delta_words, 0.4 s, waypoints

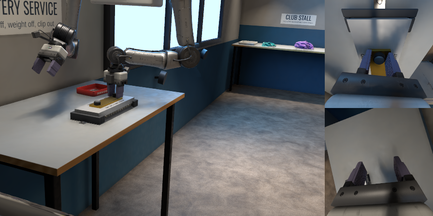R -443 250 1332, -32 77 -56, -87 0 49, 70. L -191 376 1518, 0 100 0, 84 0 -55, 37. Base. Camera 442, 1 27 96, 100 -5 0

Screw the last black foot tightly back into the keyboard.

R right 0 L away 1 ccw 54 B500500500
